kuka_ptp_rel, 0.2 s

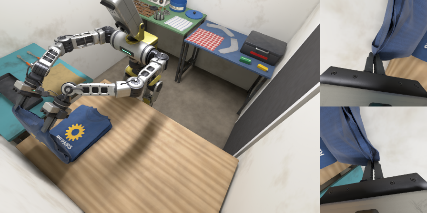R joints 96 17 -82 56 52 -58 -43, 741 -119 1135, 83 1 -56, 56 1 83, 6. L joints 97 11 -84 54 50 -60 -38, 737 83 1136, 83 1 -55, -55 -1 -83, 5. Torso joints 409. Base. Camera 782 662 1841, -53 -29 -80, -57 82 8

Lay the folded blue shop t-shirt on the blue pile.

R: PTP_REL {A1 -0.55, A2 0.57, A3 -0.17, A4 1.05, A5 -0.60, A6 0.15, A7 0.77}
R: GRIP(6.1)
L: PTP_REL {A1 -0.62, A2 0.12, A3 -0.23, A4 0.54, A5 -0.67, A6 0.24, A7 0.79}
L: GRIP(0.0)
